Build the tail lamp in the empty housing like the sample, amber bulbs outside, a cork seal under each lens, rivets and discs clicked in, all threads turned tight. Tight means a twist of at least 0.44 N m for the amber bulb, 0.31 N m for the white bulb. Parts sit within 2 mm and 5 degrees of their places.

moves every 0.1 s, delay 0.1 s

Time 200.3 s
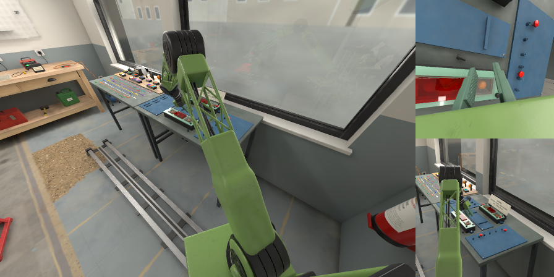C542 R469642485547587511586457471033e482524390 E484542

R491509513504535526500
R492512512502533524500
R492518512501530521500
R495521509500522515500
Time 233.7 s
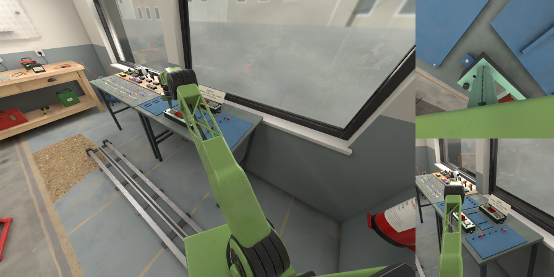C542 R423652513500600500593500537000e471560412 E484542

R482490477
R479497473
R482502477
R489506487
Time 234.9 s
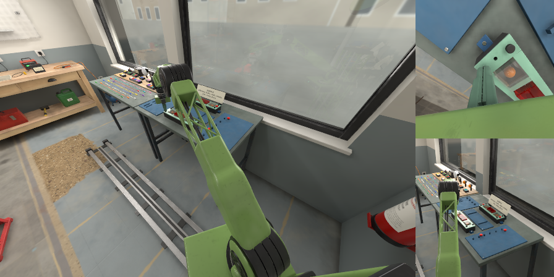C542 R413652502500600501593500537000e466553405 E484542

R501492499
R504484497
R509481493
R522490484
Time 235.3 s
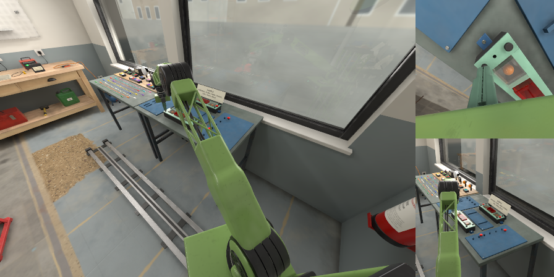C542 R415647500500600500593500537000e468548403 E484542

R535496473
R546496464
R552498459
R555500457
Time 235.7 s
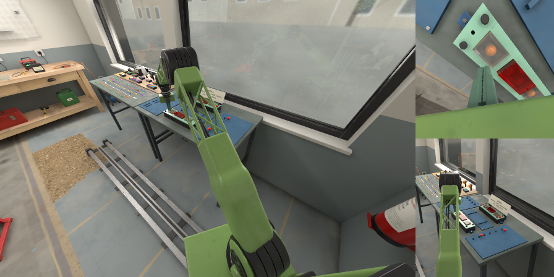C542 R428646490500600500593500537000e476534397 E484542

R554499457
R554499457
R553500458
R548501462
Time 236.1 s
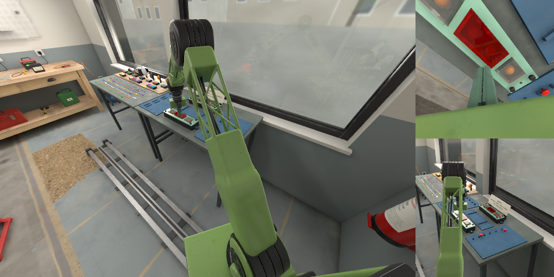C542 R454646469500600501593500537000e492511383 E484542

R540503469
R526507480
R513511490
R504513497
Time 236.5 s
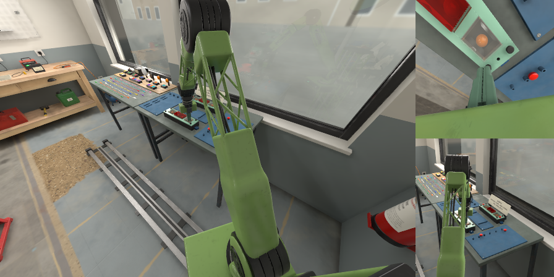C542 R468647458500600500593500537000e498506379 E484542

R502512499
R500510501
R500510501
R500511501
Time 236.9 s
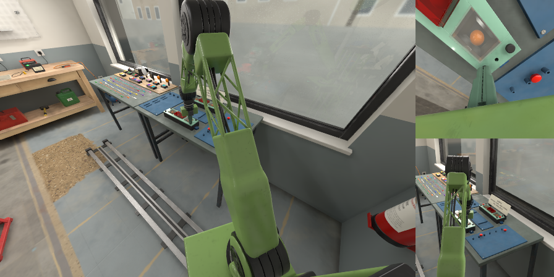C542 R469652457500600500593500537000e498507380 E484542

R500514500
R500515500
R500513500
R500503500
R502492502
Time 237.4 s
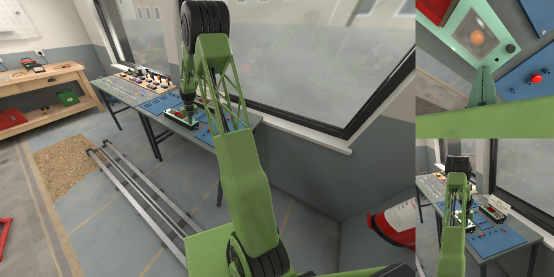C542 R469652458500600500593500537000e498508381 E484542

R510489512
R518491523
R521500527
R518503524
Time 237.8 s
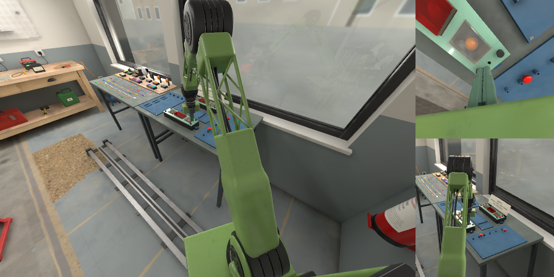C542 R475649464500600500593500537000e502509383 E484542

R511506514
R503509505
R499509500
R500510500
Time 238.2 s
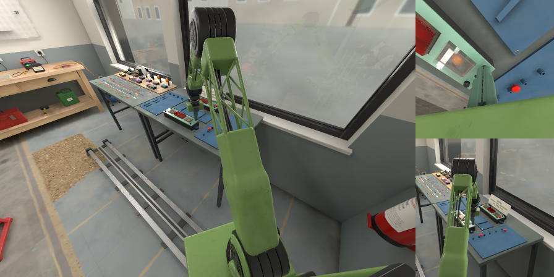C542 R478652469500600500593500537000e504511387 E484542

R500512500
R500515500
R500516500
R501513500
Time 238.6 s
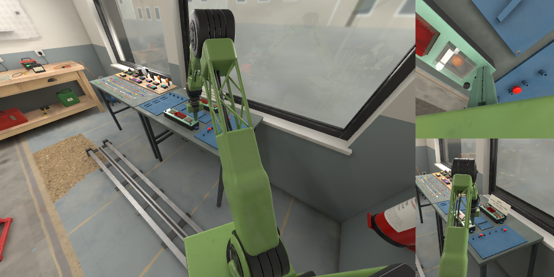C542 R478652469500600500593500537000e503512387 E484542

R501503500
R501493500
R501491500
R500493499
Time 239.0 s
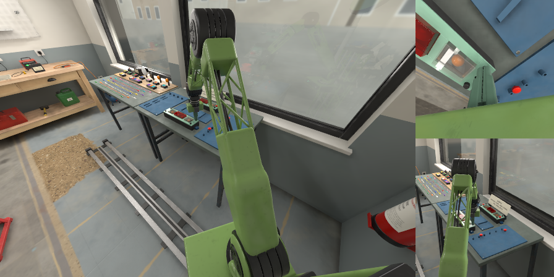C542 R478650469500600500593500537000e504510386 E484542

hold
hold
R500495500
R502490501
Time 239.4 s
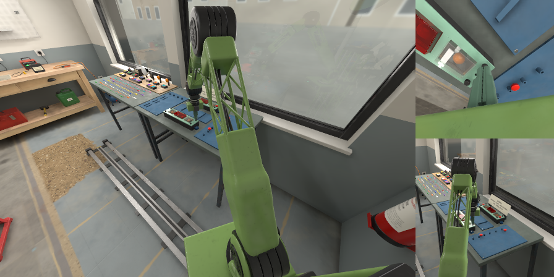C542 R478649469500600500593500537000e504510385 E484542

R515488504500501500500
R530491508500503500532
R547498512499505500500
R558504515499506500500
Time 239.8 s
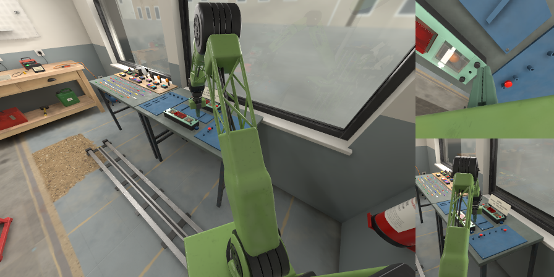C542 R487645471500600500594500534006e511508386 E484542

R564508517499506500500
R564508516500506500500
R563507516500506500500
R563507517500506500500
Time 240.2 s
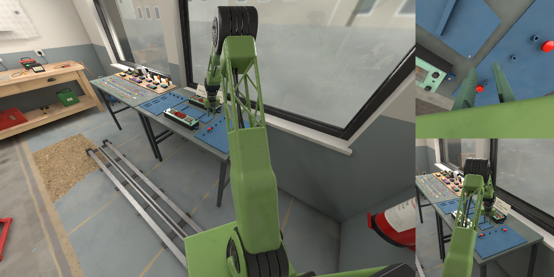C542 R511648477500600499596501527032e523510390 E484542

R560507516501505499500
R554507515501504499500
R540505510501503500500
R525503507501502500500
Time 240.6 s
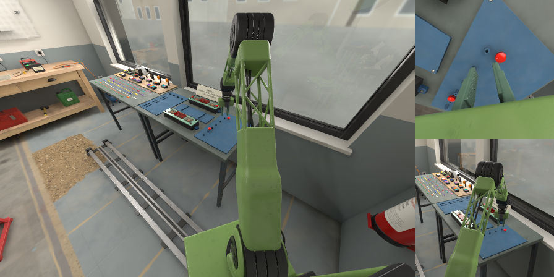C542 R539651484500600499598500519032e540515395 E484542

R511500503
R504501501500501499500
R501501500
hold
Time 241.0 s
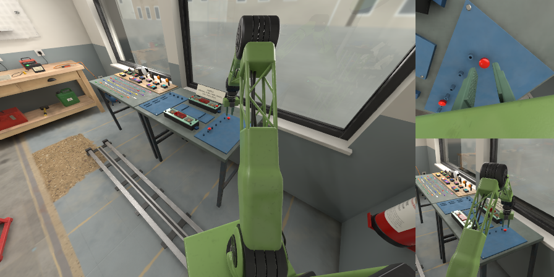C542 R544651486500600500599500517032e542515396 E484542

hold
R499504500
R499508500
R499513500
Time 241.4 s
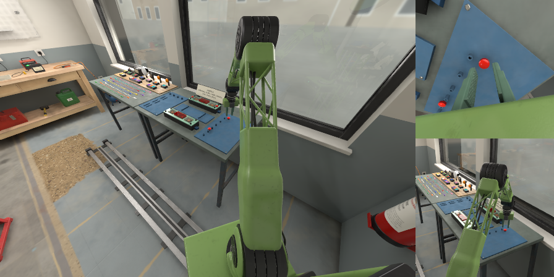C542 R543652486500600500599500517032e542515396 E484542

R499515500
R499514500
R499511500
R500507500
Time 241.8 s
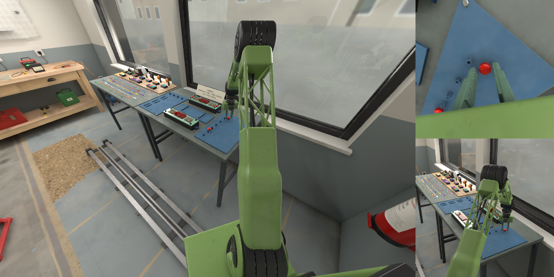C542 R543659486500600500599500517032e541519399 E484542

R500504500
hold
R500501500500500500485
R500501500
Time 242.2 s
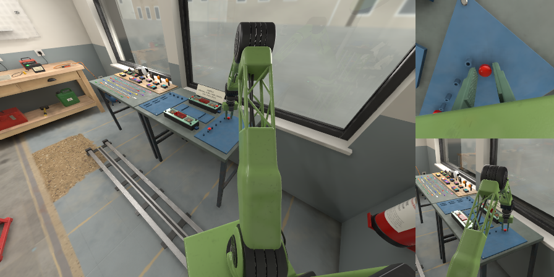C542 R543660486500600500599500517032e541519400 E484542

hold
hold
hold
hold
R500500500500500500490
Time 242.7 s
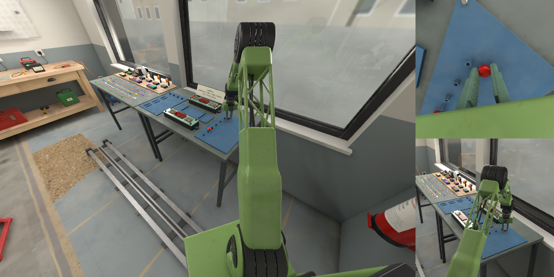C542 R543660486500600500599500517023e541519400 E484542

hold
hold
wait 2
R500497500
R500493500
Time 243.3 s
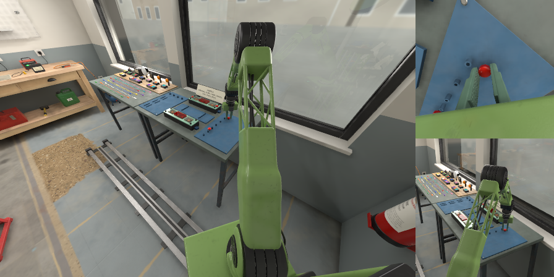C542 R543660486500600500599500517023e541519400 E484542

R500489499
R496487498500499500500
R480487494500496500500
R462488488499493500500
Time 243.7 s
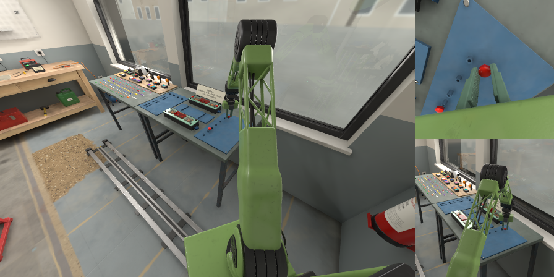C542 R542656485500600500598500517023e541517398 E484542

R449490483499491500500
R443491481499490500500
R440491480499489500500
R439491479499488501500
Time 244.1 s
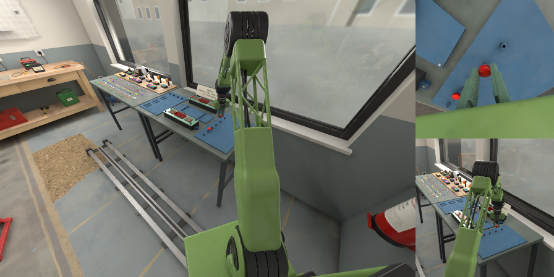C542 R519651478501600499595500531023e525511391 E484542

R440491480500488501500
R440490480500489500500
R440491480500489500500
R442493481501489501500
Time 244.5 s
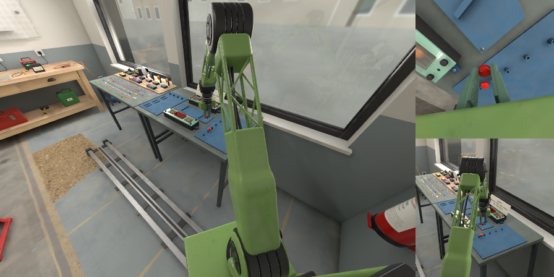C542 R496647470501600499589500546023e514508386 E484542

R452496484501490501500
R465501488500493501500
R482505494
R495505498500499500500
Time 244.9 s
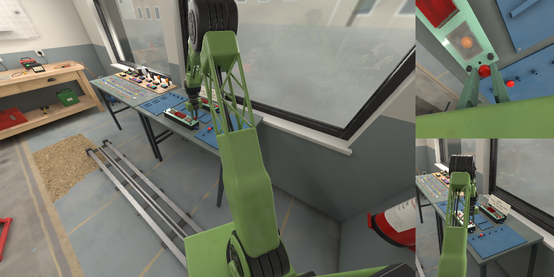C542 R475646463500600500581500558023e502506381 E484542

R500504500
R500503500
hold
hold
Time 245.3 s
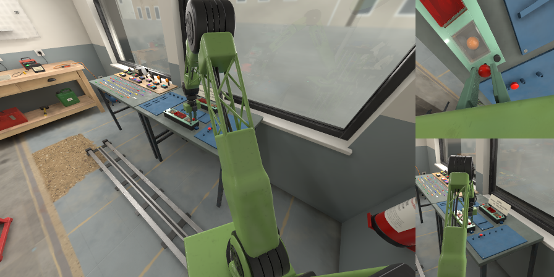C542 R474647463500600500581500559023e502507381 E484542

hold
R500502500
R501504500
R501505501499500500500
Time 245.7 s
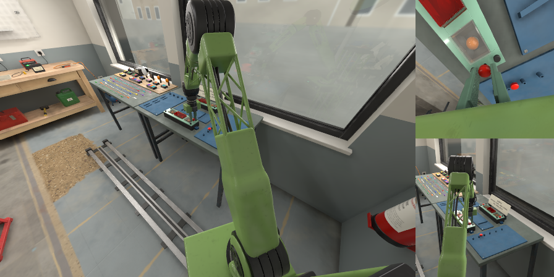C542 R474648463500600500581500558023e502507381 E484542

R500505501
R500505500
R500504499
R500503500
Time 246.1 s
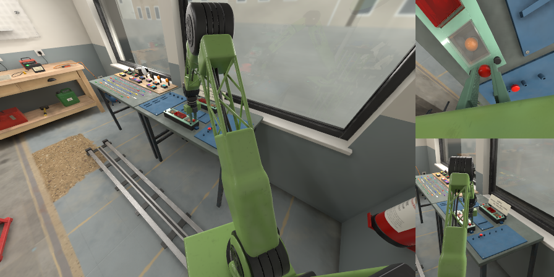C542 R474650463500600499581500558023e502508383 E484542

hold
R500502500
hold
hold
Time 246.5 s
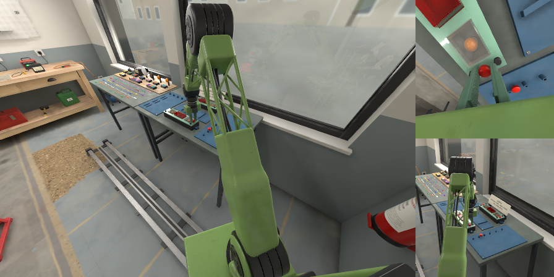C542 R474651463500600499581500558023e501509383 E484542

hold
R500500500500500500510
R500500500500500500504
hold
hold
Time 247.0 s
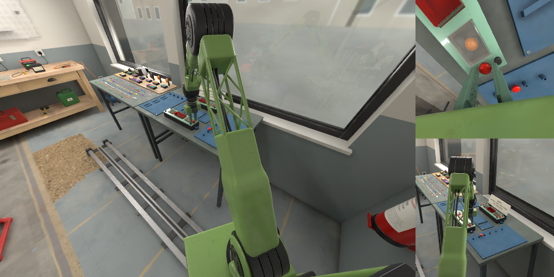C542 R474651463500600499581500559027e501509383 E484542

R501498500
R502490499500502500500
R507483497500508500500
R522490491500523500500
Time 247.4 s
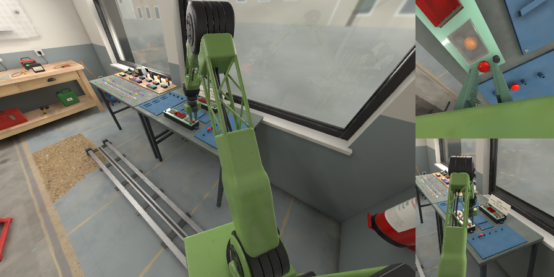C542 R476647462500600499584500554027e503506381 E484542

R537502485500537500505
R543508482500544500500
R543508482500545500500
R540508484500542500500
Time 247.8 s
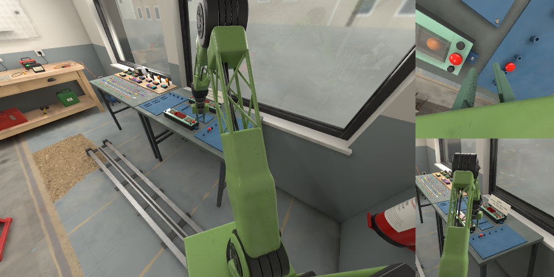C542 R490649456500600499600500505032e510503379 E484542

R535506485501536499500
R524505489500526499500
R514503494500516500500
R507502498500507500500
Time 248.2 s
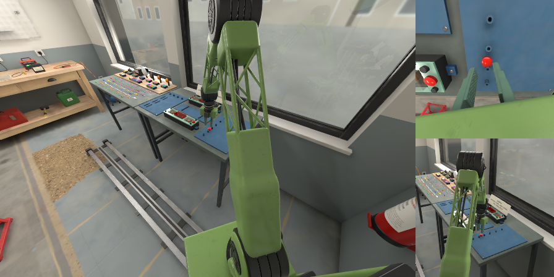C542 R504651450500600500590500457032e518500377 E484542

hold
R500500500
hold
R499501500
R499506501
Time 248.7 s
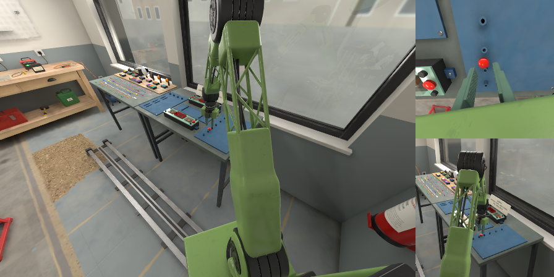C542 R504652450500600500590500456032e519500377 E484542

R499512501
R499515501
R499515501
R500513501
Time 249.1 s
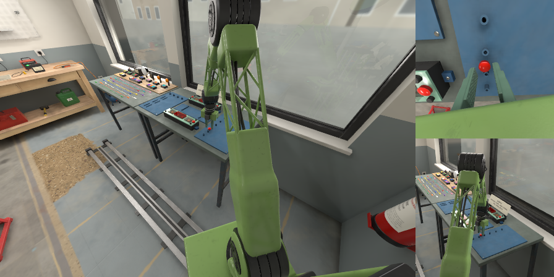C542 R504656451500600500590500456032e518502380 E484542

R500510500
hold
hold
R500500500500500500485
